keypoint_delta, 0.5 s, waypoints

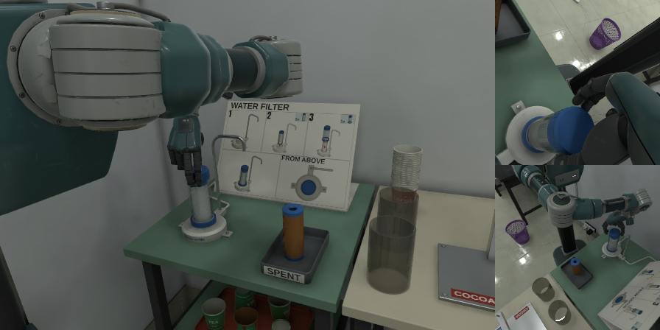R -147 333 819, -1 99 14, 1 14 -99, 65, tips 15 6 125, 23 87 125, 6 87 126, -10 41 66, -22 39 59. Camera 499, -3 37 93, 100 7 0

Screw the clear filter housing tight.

R501500500488499505510501498t500500500i500500500m500500500r500500500l501500499
